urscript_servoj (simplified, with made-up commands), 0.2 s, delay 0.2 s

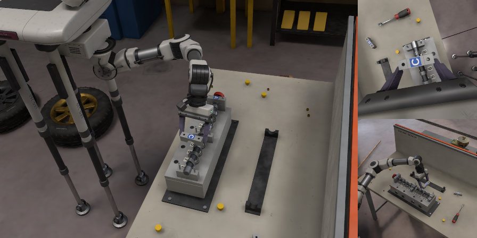R joints -19 102 76 82 68 86 -151, 749 -301 1072, -5 -39 -92, -100 9 1, 79. Torso joints 616. Base. Camera 1108 -1135 1997, -32 66 -68, 93 34 -11
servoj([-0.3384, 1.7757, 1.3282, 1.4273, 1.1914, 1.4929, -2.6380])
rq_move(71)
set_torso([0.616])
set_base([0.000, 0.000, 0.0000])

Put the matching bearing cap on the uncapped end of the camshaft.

servoj([-0.2593, 1.7154, 1.3713, 1.4435, 1.2746, 1.3315, -2.7842])
rq_move(98)
set_base([0.000, 0.000, -0.0001])
